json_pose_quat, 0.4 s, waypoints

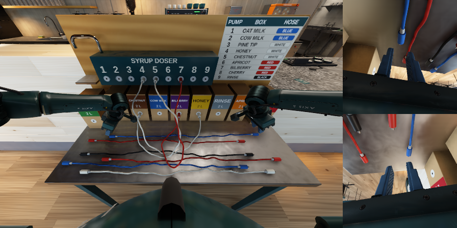R 468 -398 907, 10 -49 -86, 98 21 -1, 26. L 490 312 859, 5 50 -86, -100 9 0, 26. Base. Head 0 41. Camera 113 0 1303, 75 0 -66, 0 -100 0
{"right": {"position": [0.468, -0.398, 0.907], "rotation": [0.201, 0.604, 0.753, -0.168], "gripper": 0.026}, "left": {"position": [0.490, 0.312, 0.859], "rotation": [0.193, -0.653, 0.711, 0.175], "gripper": 0.026}, "base": [0.000, 0.000, 0.000], "head": [0.001, 0.721]}

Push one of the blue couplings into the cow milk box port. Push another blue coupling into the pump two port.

{"right": {"position": [0.504, -0.446, 0.850], "rotation": [0.190, 0.654, 0.710, -0.179]}, "left": {"position": [0.496, 0.304, 0.850], "rotation": [0.188, -0.674, 0.691, 0.181]}}
